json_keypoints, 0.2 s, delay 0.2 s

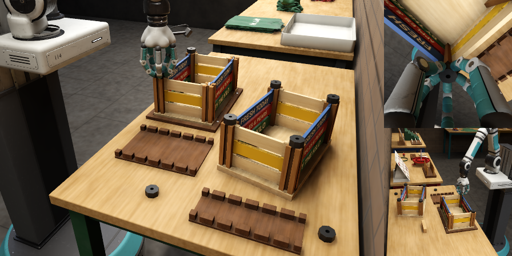R 385 147 161, 0 0 -100, -18 -98 0, 25, tips 0 -20 146, 20 -7 146, 12 17 146, -13 16 146, -19 -6 147. Base. Camera 866 -762 558, -32 80 -51, 93 38 0
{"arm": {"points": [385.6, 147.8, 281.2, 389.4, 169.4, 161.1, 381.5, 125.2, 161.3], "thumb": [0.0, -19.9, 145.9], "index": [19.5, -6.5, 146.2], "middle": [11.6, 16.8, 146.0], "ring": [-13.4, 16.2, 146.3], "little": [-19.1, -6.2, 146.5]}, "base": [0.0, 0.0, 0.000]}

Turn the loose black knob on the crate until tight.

{"arm": {"points": [385.4, 146.8, 282.4, 402.7, 160.1, 162.3, 367.1, 132.9, 162.5], "thumb": [0.0, -20.9, 145.9], "index": [20.7, -6.6, 146.3], "middle": [11.7, 17.9, 146.1], "ring": [-13.5, 17.3, 146.4], "little": [-20.2, -6.2, 146.6]}}
